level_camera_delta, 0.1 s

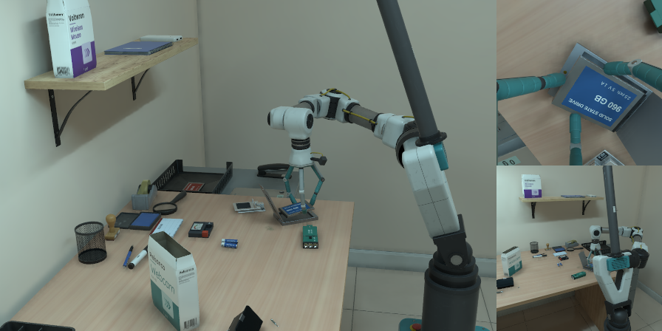R 164 784 1814, 6 100 2, -94 6 -34, 59, tips 0 -25 196, 39 17 199, -38 15 199. Base. Camera 825, -1 33 94, 100 3 0

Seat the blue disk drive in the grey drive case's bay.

R498512499501500499485t500503499i462492491m538494491 B500500500
